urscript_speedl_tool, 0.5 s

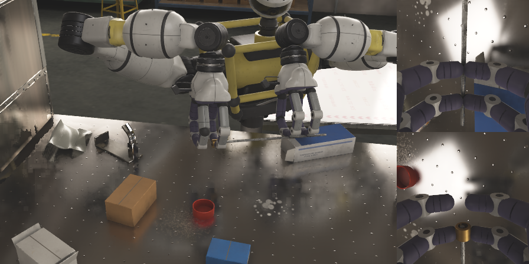R 37 787 1261, -2 96 -29, -20 28 94, 15, tips 29 -25 208, 29 16 206, -29 23 210, -29 -23 210. L 333 785 1322, 8 85 -53, -19 53 82, 0, tips 29 12 211, 29 -12 211, -29 -12 211, -29 13 211. Camera 1938, 1 50 87, 100 -1 0

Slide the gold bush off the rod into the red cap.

speedl(in_tool([0.089, -0.025, 0.009, 0.01, 0.01, -0.10]), a=5) # right
rq_move(237) # right
set_thumb([0.000, 0.000, 0.000]) # right
set_index([0.000, 0.000, 0.000]) # right
set_middle([0.000, 0.000, 0.000]) # right
set_ring([0.000, 0.000, 0.000]) # right
speedl(in_tool([-0.020, 0.005, -0.005, -0.03, 0.01, 0.00]), a=5) # left
rq_move(255) # left
set_thumb([0.000, 0.000, 0.000]) # left
set_index([0.000, 0.000, 0.000]) # left
set_middle([0.000, 0.000, 0.000]) # left
set_ring([0.000, 0.000, 0.000]) # left
